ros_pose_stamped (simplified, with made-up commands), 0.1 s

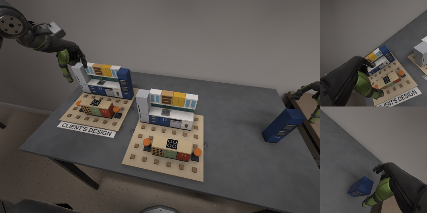R 531 -410 211, 1 0 -100, 100 7 1, 93, tips 15 -7 124, 24 101 125, 7 101 125, -10 41 65, -22 39 60. L 462 396 294, 0 -1 -100, -100 -2 0, 51, tips 15 -2 125, 15 -92 126, 7 -43 74, -10 -41 66, -22 -39 59. Base. Head 12 47. Camera 100 17 575, 67 14 -73, 21 -98 0
right_pose: {position: {x: 0.5311, y: -0.4101, z: 0.2115}, orientation: {x: 0.682, y: 0.732, z: 0.004, w: 0.002}}
right_gripper: {position: 0.0935}
right_thumb: {thumb_x: 0.0149, thumb_y: -0.0075, thumb_z: 0.1243}
right_index: {index_x: 0.0240, index_y: 0.1010, index_z: 0.1253}
right_middle: {middle_x: 0.0065, middle_y: 0.1010, middle_z: 0.1251}
right_ring: {ring_x: -0.0102, ring_y: 0.0406, ring_z: 0.0655}
right_little: {little_x: -0.0216, little_y: 0.0387, little_z: 0.0597}
left_pose: {position: {x: 0.4619, y: 0.3956, z: 0.2944}, orientation: {x: 0.713, y: -0.701, z: 0.001, w: 0.004}}
left_gripper: {position: 0.0510}
left_thumb: {thumb_x: 0.0149, thumb_y: -0.0015, thumb_z: 0.1246}
left_index: {index_x: 0.0149, index_y: -0.0917, index_z: 0.1257}
left_middle: {middle_x: 0.0066, middle_y: -0.0434, middle_z: 0.0740}
left_ring: {ring_x: -0.0101, ring_y: -0.0406, ring_z: 0.0659}
left_little: {little_x: -0.0215, little_y: -0.0388, little_z: 0.0591}
base: {forward: 0.0000, left: 0.0000, turn_left: 0.000}
head: {pan: 0.210, tilt: 0.821}

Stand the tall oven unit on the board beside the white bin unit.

right_pose: {position: {x: 0.5315, y: -0.4092, z: 0.1885}, orientation: {x: 0.679, y: 0.734, z: -0.003, w: 0.002}}
right_gripper: {position: 0.0696}
right_thumb: {thumb_x: 0.0149, thumb_y: 0.0042, thumb_z: 0.1242}
right_index: {index_x: 0.0240, index_y: 0.0884, index_z: 0.1255}
right_middle: {middle_x: 0.0065, middle_y: 0.0880, middle_z: 0.1251}
right_ring: {ring_x: -0.0102, ring_y: 0.0407, ring_z: 0.0654}
right_little: {little_x: -0.0213, little_y: 0.0387, little_z: 0.0597}
left_pose: {position: {x: 0.4620, y: 0.3955, z: 0.2943}, orientation: {x: 0.713, y: -0.701, z: 0.001, w: 0.004}}
left_gripper: {position: 0.0508}
left_thumb: {thumb_x: 0.0157, thumb_y: -0.0021, thumb_z: 0.1244}
left_index: {index_x: 0.0149, index_y: -0.0919, index_z: 0.1257}
left_middle: {middle_x: 0.0065, middle_y: -0.0431, middle_z: 0.0745}
left_ring: {ring_x: -0.0102, ring_y: -0.0407, ring_z: 0.0663}
left_little: {little_x: -0.0213, little_y: -0.0388, little_z: 0.0591}
base: {forward: -0.0001, left: 0.0000, turn_left: 0.000}
